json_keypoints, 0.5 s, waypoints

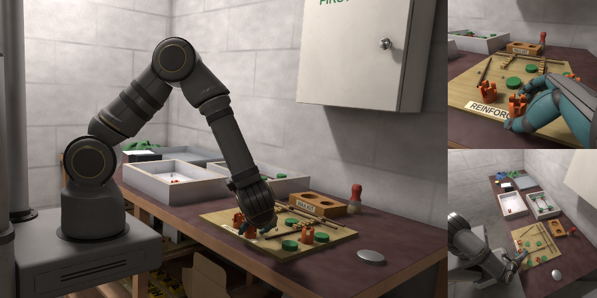R 400 -136 852, 6 67 -74, 100 -9 0, 46, tips 13 10 105, 18 68 105, 3 68 105. Camera -231 -779 1199, 63 76 -17, 78 -63 6
{"arm": {"points": [392.4, -215.6, 941.2, 367.0, -132.7, 851.9, 432.3, -138.7, 851.9], "thumb": [12.7, 10.3, 104.7], "index": [18.2, 68.5, 105.5], "middle": [3.4, 68.5, 105.1]}}

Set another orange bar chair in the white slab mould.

{"arm": {"points": [392.0, -215.5, 941.0, 374.7, -133.3, 851.7, 424.0, -137.9, 851.7], "thumb": [12.8, 17.9, 104.8], "index": [17.5, 58.5, 105.5], "middle": [3.4, 59.4, 105.1]}}
